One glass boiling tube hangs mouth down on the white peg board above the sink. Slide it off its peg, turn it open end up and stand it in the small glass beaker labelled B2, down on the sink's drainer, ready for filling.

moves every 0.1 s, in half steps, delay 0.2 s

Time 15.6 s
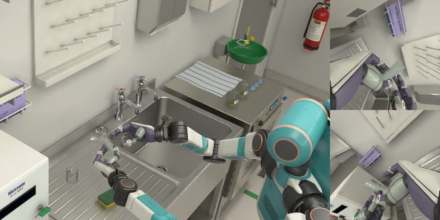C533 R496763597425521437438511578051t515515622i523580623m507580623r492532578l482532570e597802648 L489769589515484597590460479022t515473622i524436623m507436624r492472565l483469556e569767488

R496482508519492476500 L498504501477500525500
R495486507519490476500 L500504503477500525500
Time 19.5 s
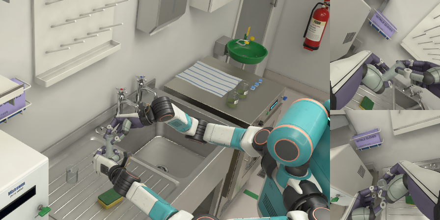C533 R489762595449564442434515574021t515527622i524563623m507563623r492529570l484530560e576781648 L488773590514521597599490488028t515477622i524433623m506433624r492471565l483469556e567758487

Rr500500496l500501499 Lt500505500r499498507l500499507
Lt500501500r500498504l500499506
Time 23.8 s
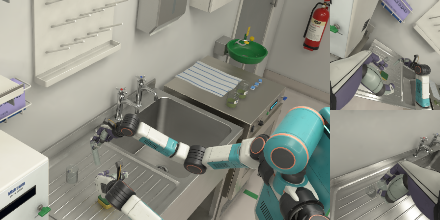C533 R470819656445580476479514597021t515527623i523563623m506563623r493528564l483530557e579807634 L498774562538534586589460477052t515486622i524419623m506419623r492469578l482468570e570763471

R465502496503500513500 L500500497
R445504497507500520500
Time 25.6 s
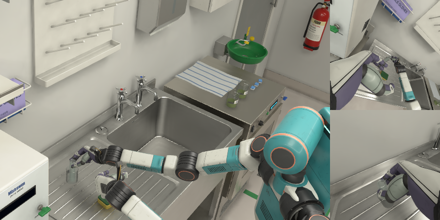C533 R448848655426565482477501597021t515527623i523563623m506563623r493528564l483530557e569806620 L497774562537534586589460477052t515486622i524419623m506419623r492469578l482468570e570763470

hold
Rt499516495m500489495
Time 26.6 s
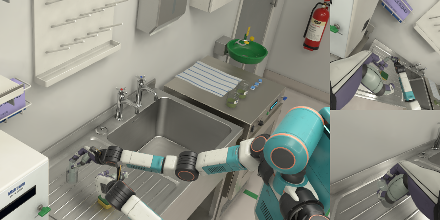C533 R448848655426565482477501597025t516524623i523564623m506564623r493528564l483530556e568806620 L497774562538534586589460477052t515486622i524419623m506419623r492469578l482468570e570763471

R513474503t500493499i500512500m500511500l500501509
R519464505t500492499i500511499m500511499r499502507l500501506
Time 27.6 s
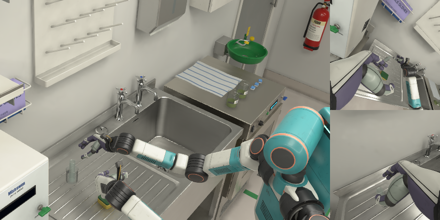C533 R459826653426565482477501597057t515512622i523583623m506584623r492531577l482532569e581814628 L497774562538534586589460477052t515486622i524419623m506419623r492469578l482468570e570763470

R516470491
R510486497
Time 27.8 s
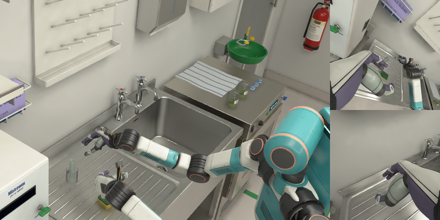C533 R463819650426565482477501597057t515512622i523583623m506584623r492531577l481532570e582815629 L497774561538534586589460477052t515486622i524419623m506419623r492469578l482468570e570763470

R504494499
L499500498
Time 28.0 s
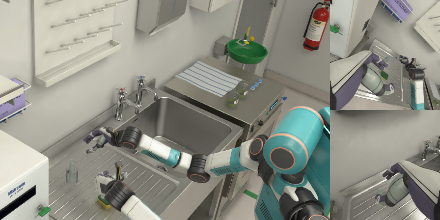C533 R464816649426565482477501597057t515512622i523583623m506584623r492531578l481532570e583815629 L497774562538534586589460477052t515486622i524419623m506419623r492469578l482468570e570763471

R497500497 L497500497
R499500498
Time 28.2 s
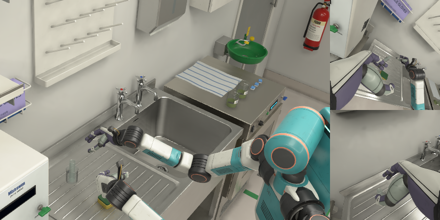C533 R465815649426565482477501597057t515512622i523583623m506584623r492531578l481532570e583815630 L498774562538534586589460477052t515486622i524419623m506419623r492469578l482468570e570763471

hold
hold
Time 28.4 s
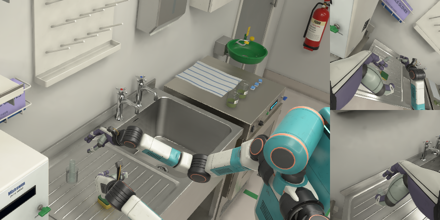C533 R465815649426565481476501597057t515512622i523583623m506584623r492531578l481532570e583815629 L497774562537534586589460477052t515486622i524419623m506419623r492469578l482468570e570763470

L501500502
R504498502
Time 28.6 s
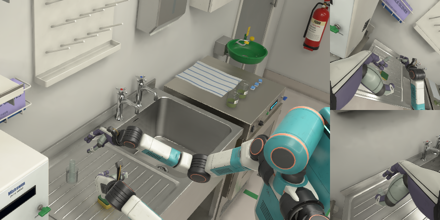C533 R464815649426565481476501597057t515512622i523583623m506584623r492531578l481532570e583815629 L497774561537534586589460477052t515486622i524419623m506419623r492469578l482468570e570763470

hold
hold
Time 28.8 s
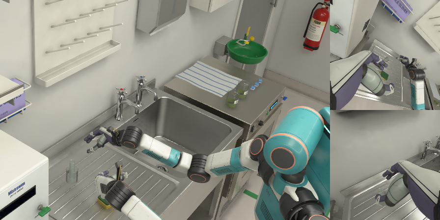C533 R465815649426565481476501597057t515512622i523583623m506584623r492531578l481532570e583815629 L497774561537534586589460477052t515486622i524419623m506419623r492469578l482468570e570763470

R500500500
hold
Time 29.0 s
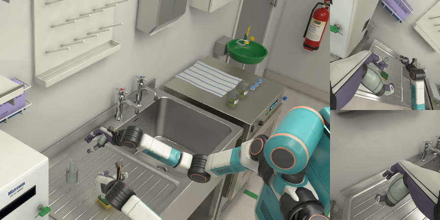C533 R465815649426565481476501597057t515512622i523583623m506584623r492531578l481532570e583815629 L497774562537534586589460477052t515486622i524419623m506419623r492469578l482468570e570763470

hold
hold
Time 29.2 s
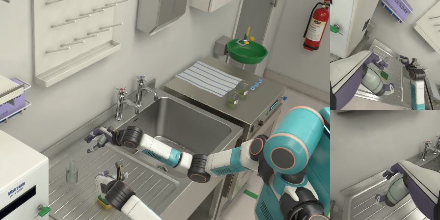C533 R465815649426565482476501597057t515512622i523583623m506584623r492531578l481532570e583815629 L497774562537534586589460477052t515486622i524419623m506419623r492469578l482468570e570763470

hold
hold
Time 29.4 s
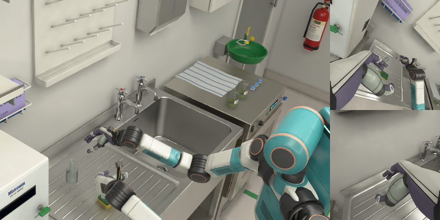C533 R465815649426565482476501597057t515512622i523583623m506584623r492531578l481532570e583815629 L497774562537534586589460477052t515486622i524419623m506419623r492469578l482468570e570763470

hold
hold
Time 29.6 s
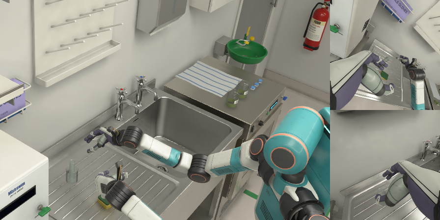C533 R465815649426565482477501597057t515512622i523583623m506584623r492531578l481532570e583815629 L497774562538534586589460477052t515486622i524419623m506419623r492469578l482468570e570763470

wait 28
R503498500 L503498500
hold
hold
hold
L502498499
hold
hold
R504498502
hold
hold
R500498500
hold
hold
hold
hold
hold
hold
hold
hold
hold
hold
hold
R503498500
hold
hold
hold
hold
hold
hold
R501500502
hold
hold
hold
hold
hold
hold
hold
hold
hold
hold
hold
hold
hold
R502498499
L503498500
R502498499
R499500498 L497500497
R499500498
hold
hold
hold
hold
hold
hold
hold
hold
hold
hold
hold
hold
hold
hold
hold
hold
hold
hold
hold
hold
R504498502 L504498502
R503500503
R501500504
L501498502
hold
hold
hold
R500498497
hold
hold
hold
hold
hold
hold
hold
hold
hold
hold
hold
hold
L503498500
R500498500
R499500498
L500500497
done
